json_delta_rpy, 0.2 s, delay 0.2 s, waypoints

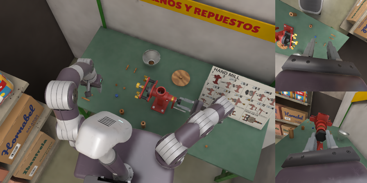R 402 -227 159, 25 97 0, 87 -23 44, 32. L 315 214 383, -1 0 -100, 0 100 0, 42. Base. Camera -156 -129 1515, 39 10 -91, 17 -98 -4

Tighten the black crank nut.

{"right": {"position": {"x": -0.2, "y": -0.4, "z": -0.3}, "rotation": {"roll": -4.3, "pitch": -17.5, "yaw": 0.7}, "grip": 0.49}, "left": {"position": {"x": -0.2, "y": 0.2, "z": 0.1}, "rotation": {"roll": 0.0, "pitch": -0.1, "yaw": 0.0}}, "base": {"forward": -0.7, "left": -0.2, "turn_left": 0.0}}
